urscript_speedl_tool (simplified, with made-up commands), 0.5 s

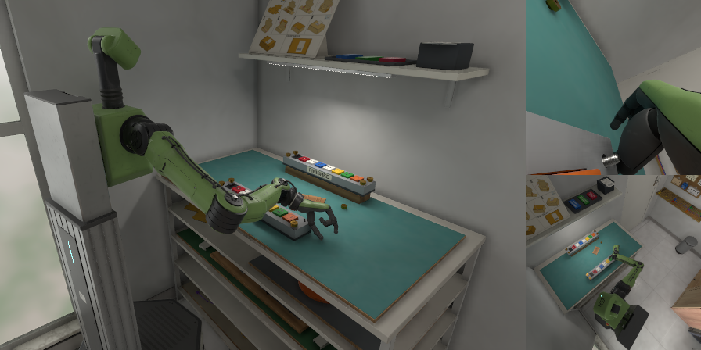R 228 626 961, 38 81 -44, 92 -33 19, 24, tips 15 20 125, 16 73 126, 6 44 74, -10 40 66. Base. Camera 1483, 1 40 92, 100 -1 0

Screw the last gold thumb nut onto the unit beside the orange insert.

speedl(in_tool([-0.011, 0.039, 0.002, 0.03, 0.01, 0.14]), a=5)
rq_move(193)
set_thumb([0.000, 0.000, 0.000])
set_index([0.000, 0.000, 0.000])
set_middle([0.000, 0.000, 0.000])
set_ring([0.000, 0.000, 0.000])
set_base([0.000, 0.000, 0.000])
